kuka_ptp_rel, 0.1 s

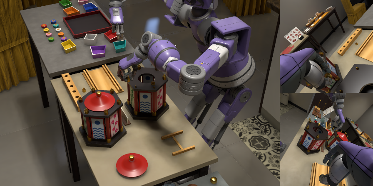R joints 137 95 -102 121 120 -74 -46, 351 -306 223, 0 0 -100, 34 94 0, 32, tips 15 23 124, 24 70 125, 6 70 125, -10 40 66. L joints 114 39 -85 129 58 -81 71, 445 30 197, 0 0 -100, -94 34 0, 10, tips 15 -33 124, 24 -58 125, 6 -59 126, -10 -43 56. Torso joints 444. Base. Camera 977 1424 1270, -31 -73 -61, -92 40 -2

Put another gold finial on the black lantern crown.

R: PTP_REL {A1 0.05, A2 -0.01, A3 0.07, A4 0.05, A5 0.01, A6 -0.04, A7 0.09}
L: PTP_REL {A1 0.19, A2 -4.28, A3 -0.43, A4 -0.52, A5 -0.64, A6 -1.93, A7 3.24}
L: GRIP(0.0)
